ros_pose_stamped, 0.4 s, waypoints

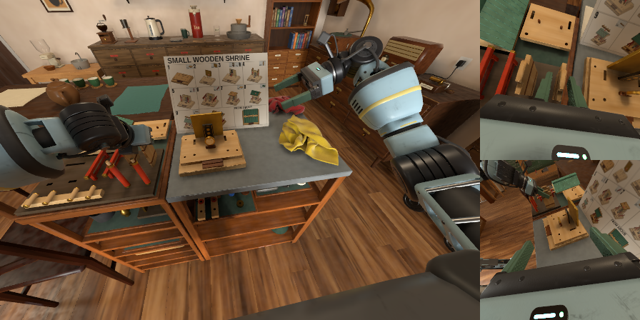R 657 -218 1027, 14 88 -45, 99 -16 -1, 110. L 661 218 907, 69 0 -73, 0 -100 0, 30. Base. Head -10 46. Camera 217 -14 1234, 68 -12 -72, -17 -98 0
right_pose: {position: {x: 0.6567, y: -0.2176, z: 1.0269}, orientation: {x: -0.649, y: -0.550, z: -0.397, w: 0.345}}
right_gripper: {position: 0.1100}
left_pose: {position: {x: 0.6609, y: 0.2181, z: 0.9066}, orientation: {x: -0.930, y: -0.002, z: -0.369, w: 0.001}}
left_gripper: {position: 0.0299}
base: {forward: 0.0000, left: 0.0000, turn_left: 0.000}
head: {pan: -0.175, tilt: 0.803}

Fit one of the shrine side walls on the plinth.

right_pose: {position: {x: 0.6566, y: -0.2179, z: 1.0276}, orientation: {x: -0.651, y: -0.548, z: -0.398, w: 0.342}}
left_pose: {position: {x: 0.6609, y: 0.2182, z: 0.9072}, orientation: {x: -0.928, y: -0.001, z: -0.371, w: 0.001}}
left_gripper: {position: 0.0028}
base: {forward: 0.0003, left: 0.0004, turn_left: 0.000}
